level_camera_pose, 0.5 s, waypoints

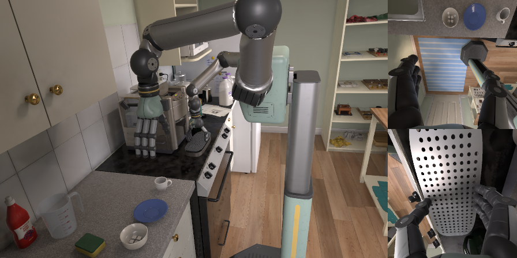R -37 732 1494, 1 100 1, -94 1 34, 87, tips 0 -53 146, 23 52 147, 0 52 147, -23 52 147. L -142 349 719, 0 100 0, 33 0 94, 126, tips 0 76 145, 23 -74 147, 0 -74 147, -23 -74 147. Base. Camera 790, -3 41 91, 100 9 0
R491683623501600501406501534087t500500500i500500500m500500500r500500500 L464587430500600500533500594126t500500500i500500500m500500500r500500500 B500500500

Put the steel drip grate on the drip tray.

R491684624500600501406499533071t500528497i500486500m500485500r500486500
